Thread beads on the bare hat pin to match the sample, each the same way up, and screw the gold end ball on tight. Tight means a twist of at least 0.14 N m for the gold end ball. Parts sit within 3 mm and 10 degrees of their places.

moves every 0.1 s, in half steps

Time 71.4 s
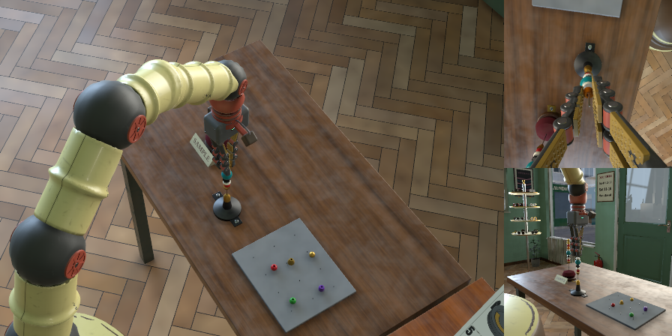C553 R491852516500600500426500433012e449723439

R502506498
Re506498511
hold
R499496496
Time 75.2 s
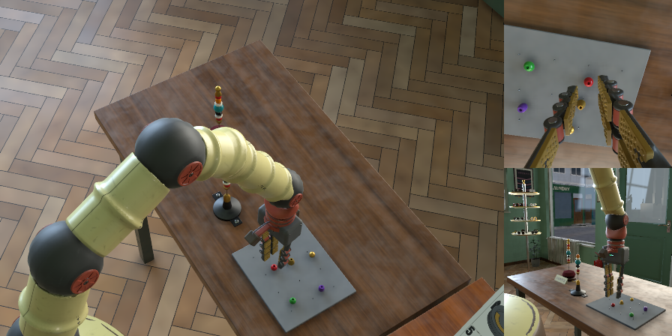C553 R521883472500600500430500571028e472731428

R496498501
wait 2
R498496498
hold
R498506498
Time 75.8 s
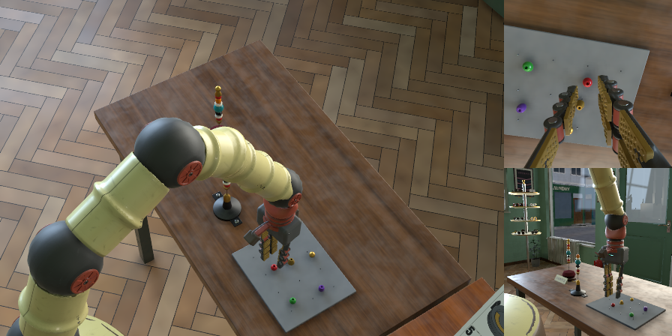C553 R520884473500600500430500571028e472731429

R497524496
R497536496
R498538498
R498530498
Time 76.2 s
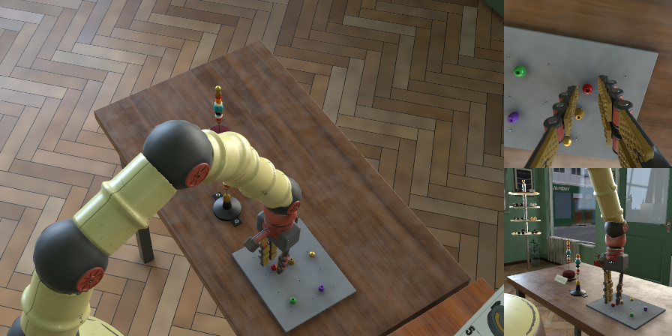C553 R520891472499600500430500571028e475736431

R497518496
R497508496
hold
hold
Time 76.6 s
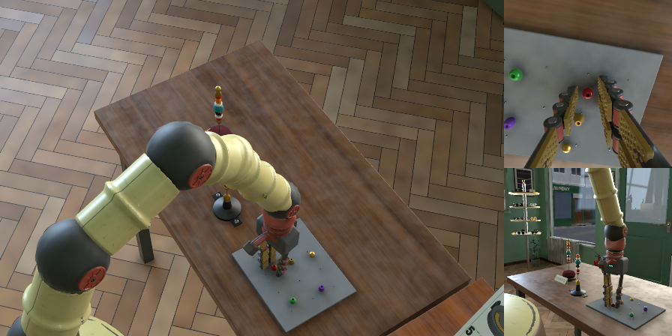C553 R520893472500600500430500571028e476737432

R500496500500500498472
hold
hold
hold
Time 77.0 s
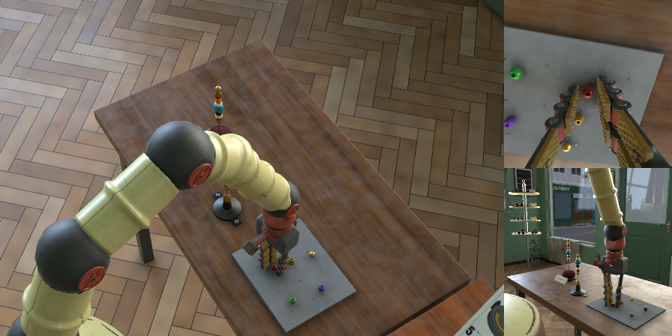C553 R520893472500600500430500571023e475737432

hold
hold
hold
hold
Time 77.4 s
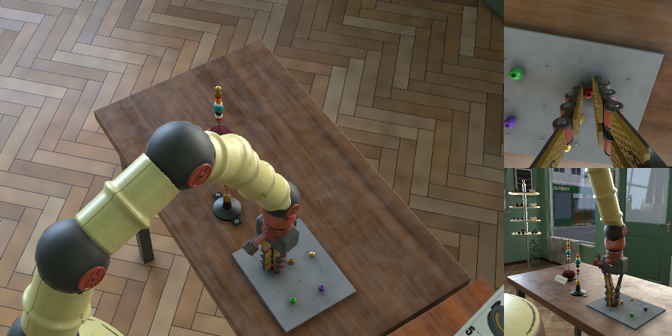C553 R520893472500600500430500571013e475737432

hold
hold
hold
hold
R498484498
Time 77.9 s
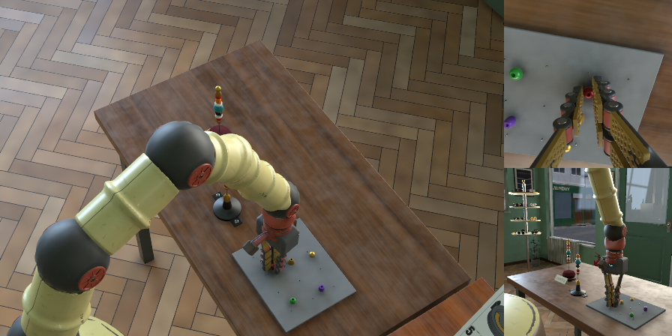C553 R520893472500600500430500571012e475737432

R496468501500498500500
R494448503500484500500
R493436507500470500500
R490426514500464500500
